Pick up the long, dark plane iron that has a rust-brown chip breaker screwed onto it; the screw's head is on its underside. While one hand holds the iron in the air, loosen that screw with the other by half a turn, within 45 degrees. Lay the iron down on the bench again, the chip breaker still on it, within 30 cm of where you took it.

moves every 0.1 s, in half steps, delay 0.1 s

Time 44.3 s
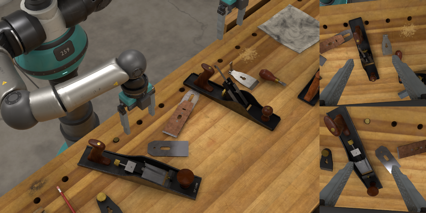C553 R477729406500600500573500568080e415678382 L546711477501600500574500568080e502655529

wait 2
L502500499499498498500
L506502498499496496500
L507504496498492494500
L509504496498488492500
L513504493497486490500
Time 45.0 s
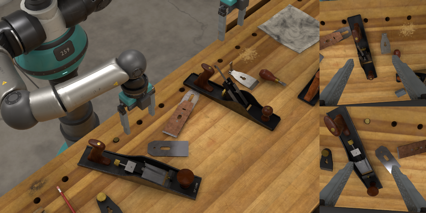C553 R477729406500600500573500568080e415678382 L547711476504600499570498571080e502656529

L516504492497484488500
L518504489495482487500
L520504489492478486500
L521504486492476484500
L525502483489476482500e494492502
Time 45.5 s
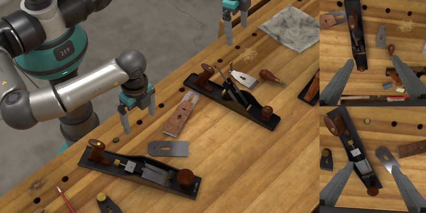C553 R477729406500600500573500568080e415678382 L552712474516599495556494583080e501655530

L525500479485474481500e493490504
L523500477483472482500e493494506
L523500475480472480500e494496508
L525496469476474479500e494498510
L527488462469476477500e492494510
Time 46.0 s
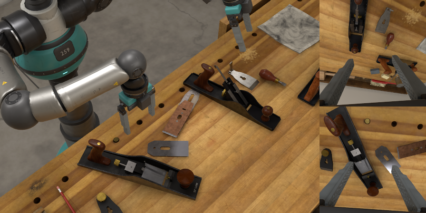C553 R477729406500600500573500568080e415678382 L558713467536592487533501595080e500654532

L530480457466486472500e488490511
L533464454472506464500e484484510
L539446459486530456500e480480509
L543430468506550443500e477476508
L541422477524562432500e473472509
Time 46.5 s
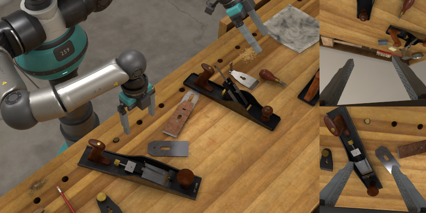C553 R477729406500600500573500568080e415678382 L567703456560571464542510590080e496650534

L533420485535564429500e473472507
L523422492541560429500e471474508
L514422496545558428500e470476510
L507422502550558423500e469478514
L499420513552556416500
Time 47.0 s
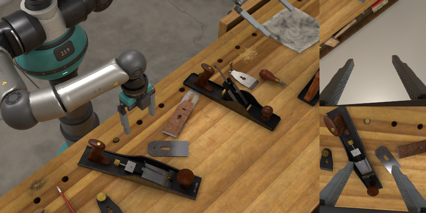C553 R477729406500600500573500568080e415678382 L574681453571541443569442544080e488643536

L494422531547554418500
L490438548533546429500
L489466554517536448500e486546566
L486496551507530465500e498564565
L482520540506530474500e502568555
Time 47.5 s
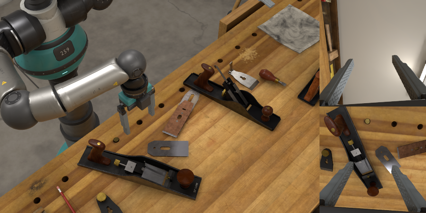C553 R477729406500600500573500568080e415678382 L571666464561517423525403498080e480645548

L474538527508532477500e507570544
L469556516514534482500e511570534
L467570507517534485500e515570525
L462582498521534486500e521568515
L458592490526536487500e521564509
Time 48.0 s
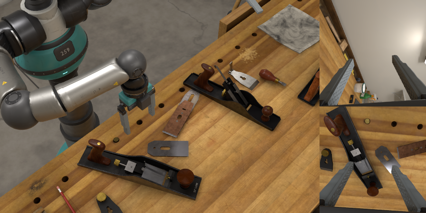C553 R477729406500600500573500568080e415678382 L563681470537518409503402482080e482664559

L455598485528538489500e525558500
L456602483530538488500e525554493
L458602482532536489500e529552486
L463600485536534488500e528544482
L468596490538532488500e531536477
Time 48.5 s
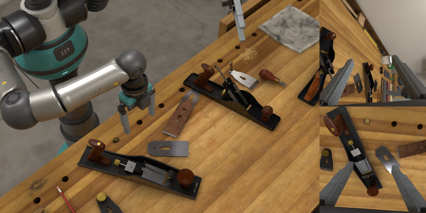C553 R477729406500600500573500568080e415678382 L551708466508541409482411459080e489680559

L474590494539532490500e531530475
L479582499540530487500e531522469
L487574505542526487500e529516470
L497564511540522487500
L505554513540520485500
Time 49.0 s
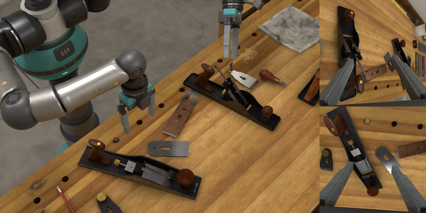C553 R477729406500600500573500568080e415678382 L545731466491572431458434437080e497688552

L511546518539518484500
L518534520537514484500e522502472
Re501496502 L520524522535512485500e518490473
Re501498502 L523518523533510483500e516488475
L526508522529506484500e512494476
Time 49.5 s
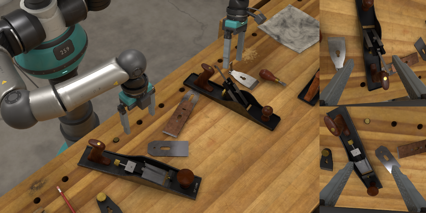C553 R477729406500600500573500568080e415677382 L549740472495592461440466427080e504689543

L526502522528504487500e512494476
L524498521526504487500e511492479
L521496517521502486500e506490484
L519496516518502489500
L516494514513502493500
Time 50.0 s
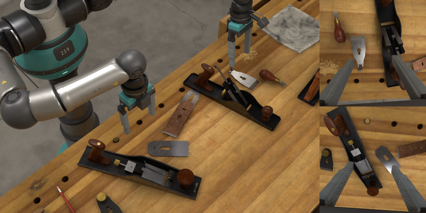C553 R477729406500600500573500568080e415677382 L556741478506599484435492425080e507687538

L513494509509500494500
L510494506507500494500
hold
hold
hold
R496498491492490494460 L500504500500500500484
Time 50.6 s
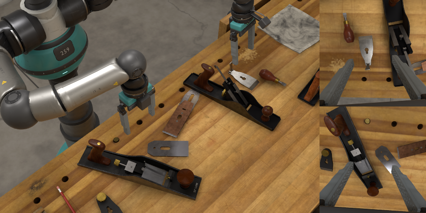C553 R477729406500600500573500568080e415677382 L559739480511599491434500425080e508686536

R489494480482478488460 L500506500
R484490469471468483460 L498508501
R479488460463460477460 L498512501
R476484455457450472500 L500514500
R475480451453444471500 L500516500
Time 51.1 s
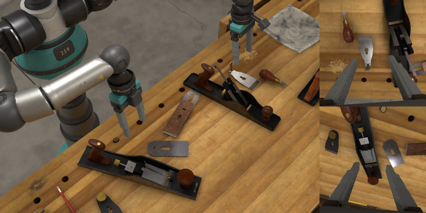C553 R474727400515597481556507583050e406675378 L558741480511599490434500425064e508686536

R475478451451444469500 L500516500
R475478453451444469500 L500516500
R474478455451444469500 L500516500
R475476459453444469500 L500516500
R475474461453442469500 L500514500
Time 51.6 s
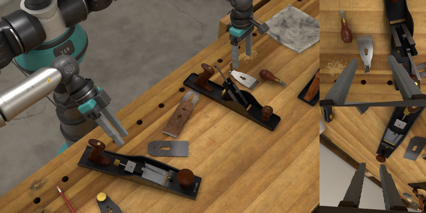C553 R466721386558572461514539591028e377678371 L558746480511599491434500425064e508687536

R475474459451442469500 L500514500
R470474464451444469500 L500516500
R470476471453448471500 L500516500
R478484481468464479500 L500510500
R492492492485482489500
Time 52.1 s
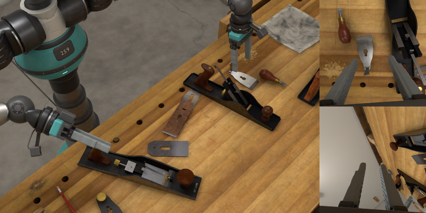C553 R459715377591535477487576564028e338689381 L558750480511599491434500425064e508688536

R499494496492490494500 L502502499
R497496497495492495500
R495496497495492495500 L500502500
R497496497495494495500
R497498495493494498500 L500502500
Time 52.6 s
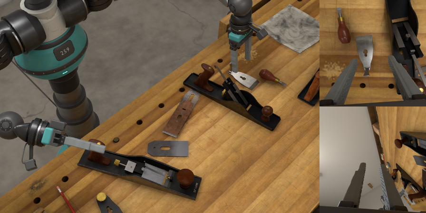C553 R457713375595526485486583554028e333690384 L558751480511599490434500425064e508688536

R495498495493492498500 L500502500
R495496497495492495500
R497498497495494495500 L500502500
R498500499495492497500 L500504500
R495498497495492497500
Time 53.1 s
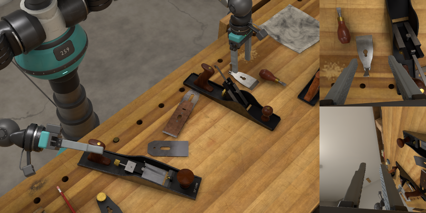C553 R456713374597522490485586548028e331690385 L558751480511599490434500425064e508688536

R495494495493494496500
R496492493492494494500 L500502500
R498494492495494495500e498496501
R495496495495492497500e498494501 L500502500
R487494491485482491500 L500506500
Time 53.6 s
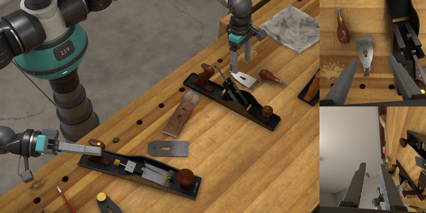C553 R455711373598517494487589543028e330689386 L558752480511599490434500425064e508688536

R478492487472466487500 L498510501
R469496485462452483500 L500510500
R467496484464456482500 L500510500
R473484484465460478500 L500510500
R479486489472466480500 L500508500
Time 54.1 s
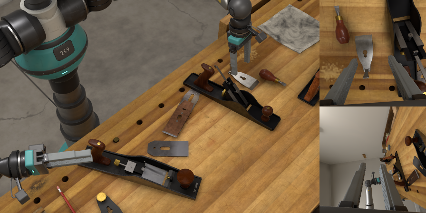C553 R449709369598506520491598517028e332688385 L558754480511599491434500425064e508689536

R483492492482476486500e524500481 L500506500
R491496496490488492500e510506491 L500504500
hold
hold
hold
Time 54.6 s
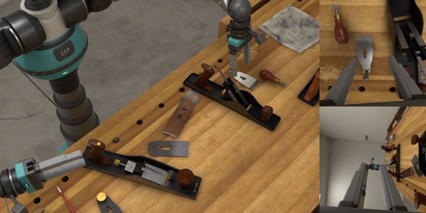C553 R445707367593500537500600500028e337688381 L558755480511599490434500425064e508690536

Re500502500 L511514501e506494490
L523530502
L531542500500502500500
L532552502
L527550501501502498500
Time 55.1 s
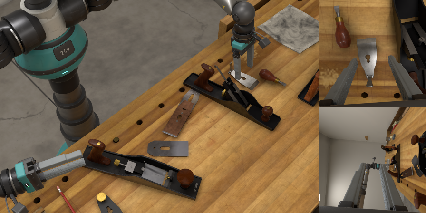C553 R445707367593500537500600500028e337688381 L562761480510599491434500425064e509690532

L517540502
L508528500
L504516499
L502508499
hold
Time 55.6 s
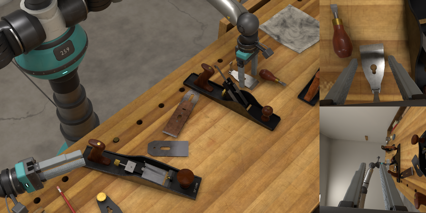C553 R445707367593500537500600500028e337688382 L567771480511599491433500426064e511693528

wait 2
L500500500
L500504500
L500506500
L500506500
L500506500
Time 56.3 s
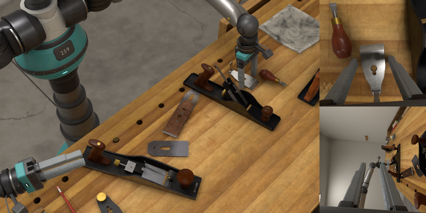C553 R445707367593500537500600500028e337688381 L567772480511599491433501426064e511693527

L500508500
L500500500
hold
hold
hold
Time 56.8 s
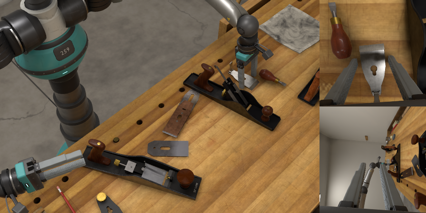C553 R445707367593500537500600500028e337688381 L567772480511599491433500426064e511693527

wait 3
L500498500500500500460
L500498500500500500460
L500498500500500500460
L500500500500500500460
L500500500500500500490
